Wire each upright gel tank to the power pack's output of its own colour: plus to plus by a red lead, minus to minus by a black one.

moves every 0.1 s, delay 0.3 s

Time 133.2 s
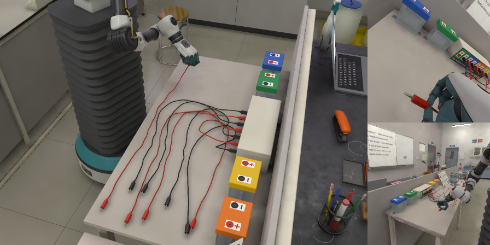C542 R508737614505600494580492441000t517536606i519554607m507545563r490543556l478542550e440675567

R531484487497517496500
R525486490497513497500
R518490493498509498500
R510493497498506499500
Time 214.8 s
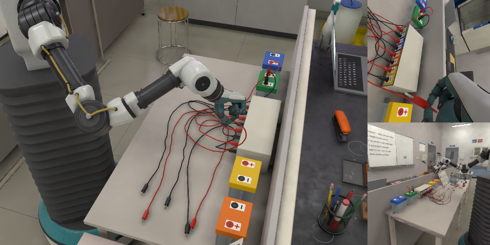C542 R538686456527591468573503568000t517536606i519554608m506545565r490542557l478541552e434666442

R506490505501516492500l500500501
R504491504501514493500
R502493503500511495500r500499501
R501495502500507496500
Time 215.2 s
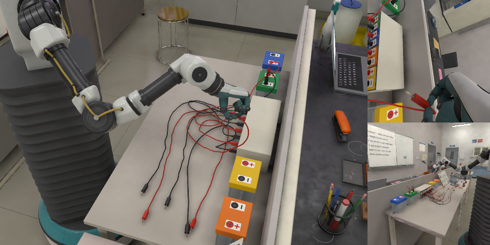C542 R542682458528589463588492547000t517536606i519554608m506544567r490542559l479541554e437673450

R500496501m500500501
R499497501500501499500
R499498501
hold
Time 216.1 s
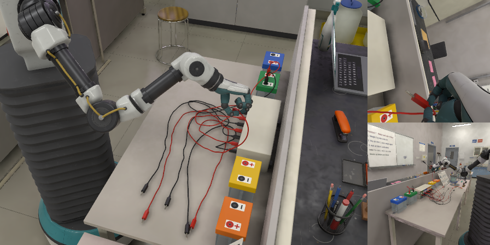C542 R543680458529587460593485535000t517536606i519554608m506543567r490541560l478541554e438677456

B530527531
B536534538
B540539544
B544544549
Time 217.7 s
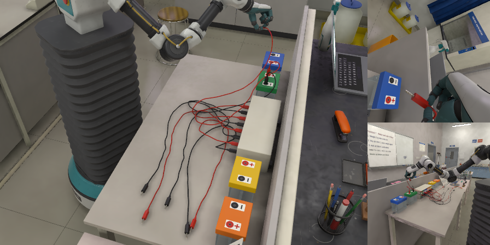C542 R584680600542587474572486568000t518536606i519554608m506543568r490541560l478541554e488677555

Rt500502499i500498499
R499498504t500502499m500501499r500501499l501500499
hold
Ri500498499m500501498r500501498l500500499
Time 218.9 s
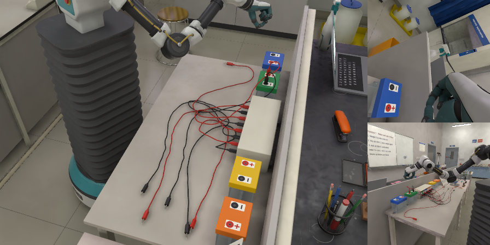C542 R584680603542587475571486569000t518539605i519551607m506544566r490542558l478541553e489677558

Rt500502499i500498499
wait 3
R497503503500499501500
R495509506501497503500t500501500i500500499m500500501r500500501
R492518511501495505500t500495501i499506501m500499503r500500503l500500502
R490526515501493507500t500490502i499512501m500498505r500498506l501497504
R487534520502492509500t500490502i499512501m500498505r500499504l501499505
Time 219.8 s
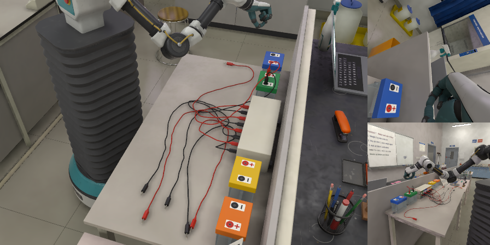C542 R584681603541588476570486570000t518540605i519551607m506544566r490542558l478541553e489677559

R485540523503490510500i499507500
R484542524503489511500t500497499m500501504r500500502l500500502
R483543524503489511500t500499499
R484542524504490511500l500500501
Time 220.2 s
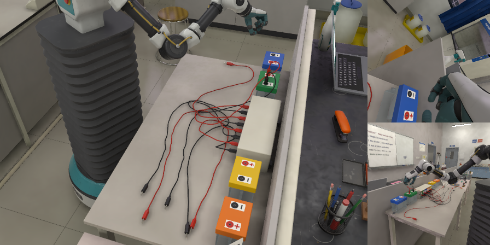C542 R580693610534592481565492576007t518530607i518564608m507542571r490541563l479539558e487680561

R484543524504490511500r500500501
R485542524504490510500
R484542524504490510500
R485542524504490510500
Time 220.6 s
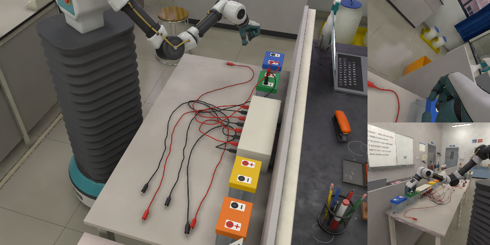C542 R573711619522597489554497584010t517529606i518565608m507543574r490541565l479539559e484684566

R485542523504490509500
R487541521503492508500
R489538518502494506500
R492533514502496504500
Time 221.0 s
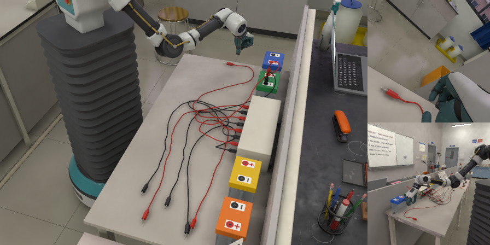C542 R567729629509600496542500591010t518529606i518565608m507543574r490541566l479539560e483686574

R495526509501497502500
R497517505
R499510503
R499504501500500500500
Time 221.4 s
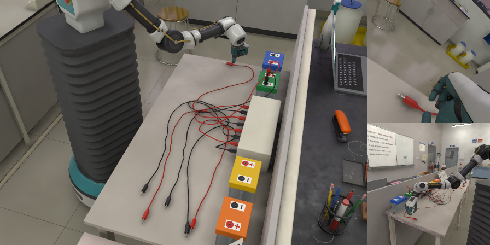C542 R563744636501600500534500594010t518529606i518565608m507543574r490541566l479539560e483685583

hold
hold
hold
hold
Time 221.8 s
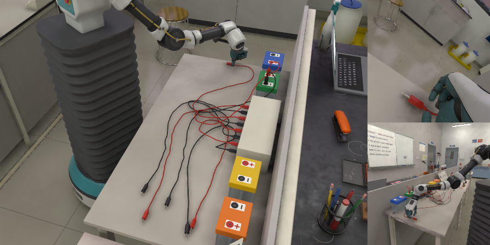C542 R563748637500600500533500594010t518529606i518565608m507543574r490541566l479539560e484684587

hold
hold
R499497499
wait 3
R498505502t500505500i501495500
R497510504500501500500
R497512504i500495500
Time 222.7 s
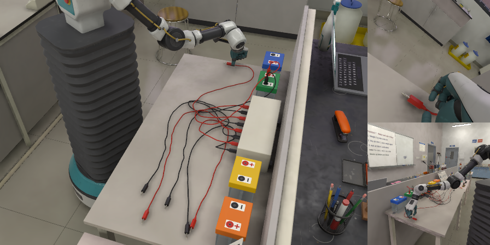C542 R563748637500600500533500594010t518529606i518565608m507543574r490541566l479539560e484684586

R498509502t500502500i500495500
R499505500i500495500
R498502499t500502500i501495500
R498501499t500503500i501495500
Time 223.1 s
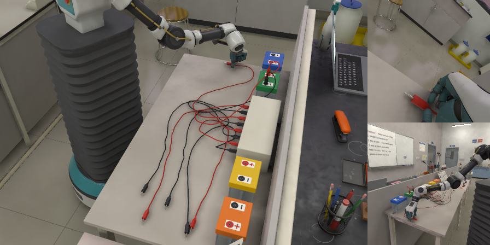C542 R563752638500600500534500594003t518534606i518559608m507543574r490541566l479539560e484683589

Rt500499500i500498500
R498501499t500501499i500499499m500500499
Rt501503497i501497498m500500497r500500498l500500498
Rt501505497i501496498r500500497l501500497
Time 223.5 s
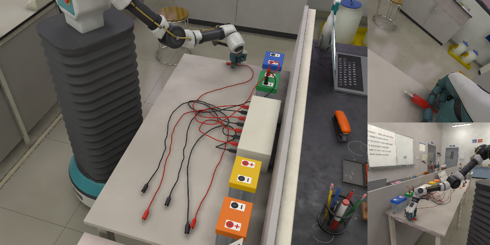C542 R563753638500600500534500594000t517535607i519554608m507543574r490541566l479539560e485683589

Rt501505498m500500497
Ri500495498m500500497r500500497l501501497
Rm500500497r500500497
Rm500500497l500500498
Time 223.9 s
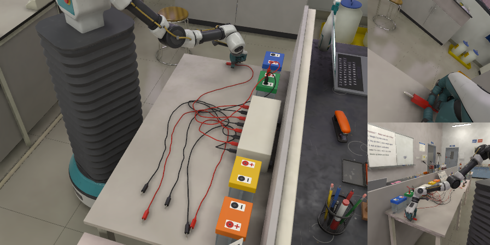C542 R563753638500600500534500594000t518536605i520554607m507543572r490541563l479539557e485682590

Rm500500497r500500497l500500498
hold
Rm500500497r499501497l500501498
hold
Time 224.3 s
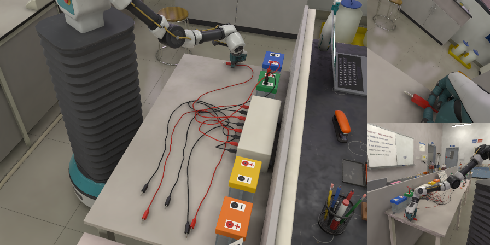C542 R563753638500600500534500594000t518536606i519553607m507543568r490541560l479540555e485682590

R498499499
R498497499m500501498r500501499l500501499
R500492499
R502484498
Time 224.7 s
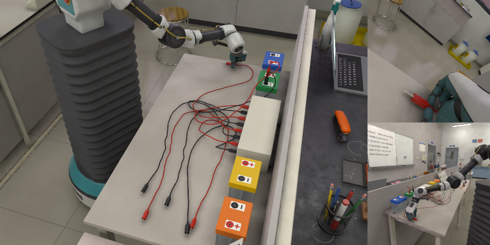C542 R563753638500600500534500594000t518536606i519553607m507543565r490541557l478541552e485682590

R505477498500501498500
R506474498499503497500
R508474498498505494500
R511475497498508491500
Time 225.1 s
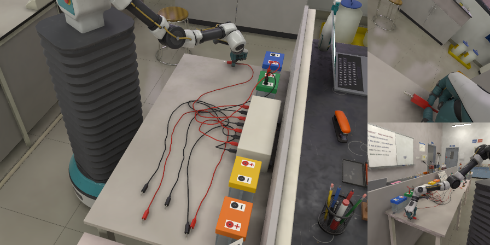C542 R564750637500600500534500594000t518536606i519553607m507544563r490542557l478542552e485683589

R513477496498511488500
R514477496498513487500
R517475496497513485500
R520472495497513485500
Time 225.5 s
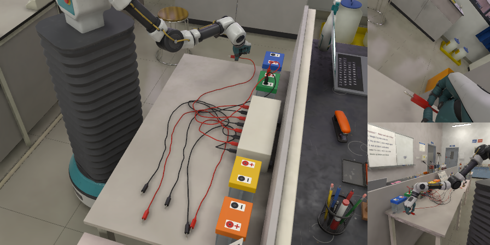C542 R568741636509600497542498591000t518536606i519553607m507544563r490542556l478542552e483685585

R523468494497513485500
R525466493497513485500
R524465494496513485500
R521469494495511485500
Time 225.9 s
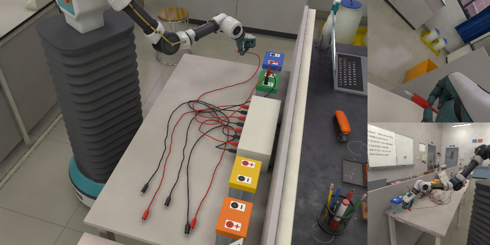C542 R577731634527596491557492582000t518536606i519553607m507544563r490542556l478542552e479688585

R517472494494509484500
R513478493492507483500
R507484492490505483500
R503489491489503483500
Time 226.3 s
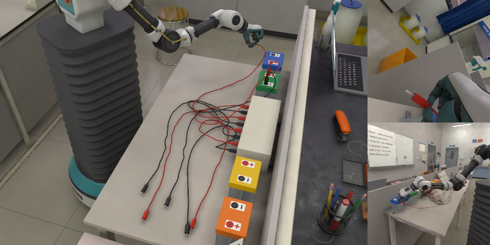C542 R587719631543588481567483573000t518536606i519553607m507544563r490542556l478542552e479687588

R502489489489502484500
R502488488488501484500
R503488487487501484500
R503488485486501484500
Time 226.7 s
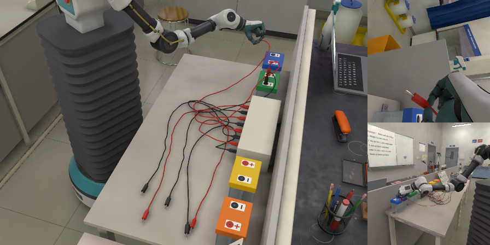C542 R591712628560573467567477571000t518536606i519553607m507544563r490542556l478542552e477689590

R504488484486500485500
R504488483486500485500
R505489481486499486500
R506491478485499486500
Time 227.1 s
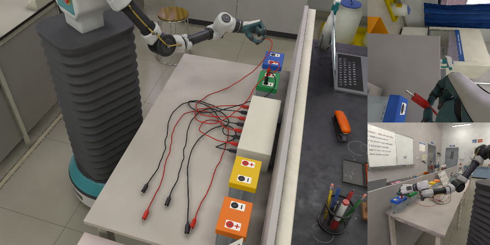C542 R593708622573552455563476574000t518536606i519553607m507544563r490542556l478542552e475691587

R508491476485499487500
R509493474484499488500
R509495473485498489500
R509499474487498490500
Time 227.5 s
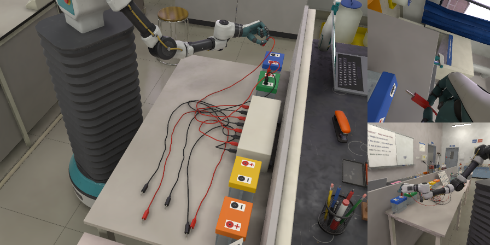C542 R596703614581528448557479579000t518536606i519553607m507544563r490542556l478542552e475691580

R507505479490499492500
R505508485493499495500
R502509492496499498500
R500507497
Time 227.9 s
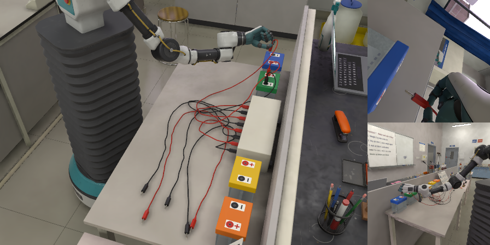C542 R601702603584506447553486583000t518536606i519553607m507544563r490542556l478542552e479688571

R498505500
hold
hold
hold
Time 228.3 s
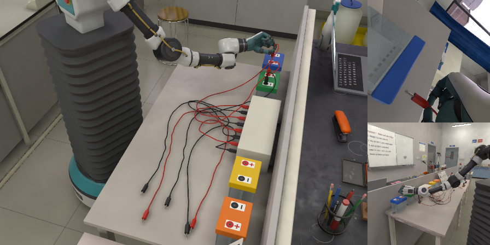C542 R602706600585501447552489585000t518536606i519553607m507544563r490542556l478542552e481686569

R499498501498500500500
R499500501495500500500
R499502501494500500500
R499504500495500500500
R499503500497500499500
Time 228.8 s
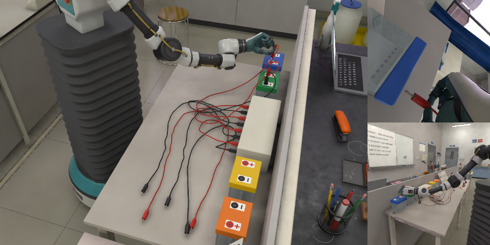C542 R602707600585500447552490585000t518536606i519553607m507544563r490542556l478542552e481686569

R498504500
R498503500
R498503501
R499501500
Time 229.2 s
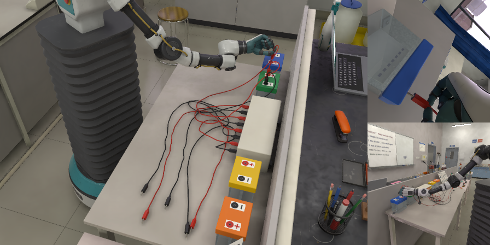C542 R602709600585496447552495585000t518536606i519553607m507544563r490542556l478542552e482686570

hold
hold
R498499500
hold
